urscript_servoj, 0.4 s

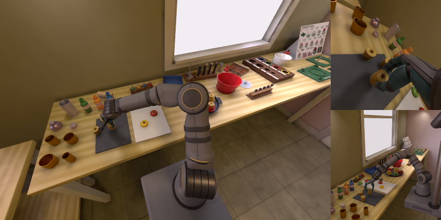R joints -154 -40 -107 108 -74 38 53, 470 271 67, 0 0 -100, 86 52 0, 30, tips 12 17 105, 20 60 106, 5 59 105. Torso joints 494. Base. Camera 12 131 613, 61 -24 -76, -36 -93 0
servoj([-2.6899, -0.7021, -1.8637, 1.8789, -1.2977, 0.6560, 0.9197])
rq_move(159)
set_thumb([0.012, 0.017, 0.105])
set_index([0.020, 0.060, 0.106])
set_middle([0.005, 0.059, 0.105])
set_torso([0.494])
set_base([0.000, 0.000, 0.0000])

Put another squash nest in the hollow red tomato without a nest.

servoj([-2.2622, -0.6101, -1.6407, 1.9907, -1.1684, 0.6719, 0.8370])
rq_move(206)
set_thumb([0.013, 0.028, 0.102])
set_index([0.019, 0.053, 0.104])
set_middle([0.005, 0.054, 0.104])
set_base([0.000, 0.000, -0.0001])
